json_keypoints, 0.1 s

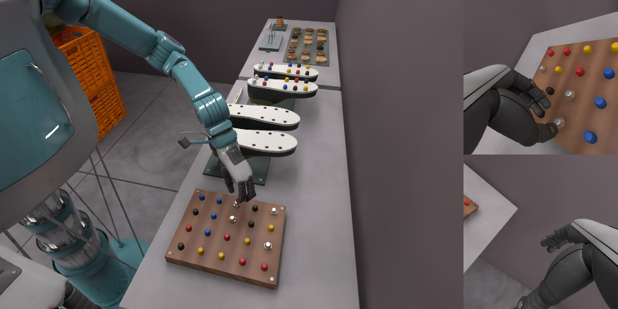R 407 -196 241, 0 0 -100, 100 0 0, 96, tips 15 -12 123, 21 106 124, 4 106 125. L 485 185 52, 0 0 -100, -88 48 0, 23, tips 15 -28 124, 24 -66 125, 6 -66 125. Base. Camera 627 -218 586, -26 68 -68, 94 34 -1
{"right": {"points": [407.2, -196.4, 360.6, 349.2, -196.4, 240.6, 465.2, -196.4, 240.6], "thumb": [15.0, -12.0, 123.1], "index": [21.2, 105.6, 124.3], "middle": [4.0, 106.3, 125.3]}, "left": {"points": [485.3, 184.9, 171.7, 466.1, 195.1, 51.8, 503.4, 174.6, 51.7], "thumb": [15.4, -28.3, 124.1], "index": [23.9, -65.6, 125.2], "middle": [6.1, -66.2, 124.9]}, "base": [0.0, 0.0, 0.000]}

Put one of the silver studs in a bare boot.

{"right": {"points": [407.2, -196.4, 360.5, 349.2, -196.4, 240.5, 465.2, -196.4, 240.5]}, "left": {"points": [485.3, 184.9, 161.7, 465.5, 196.3, 41.8, 504.0, 173.4, 41.7], "thumb": [15.4, -27.0, 124.5], "index": [23.8, -66.5, 125.7], "middle": [6.9, -67.3, 125.4]}}
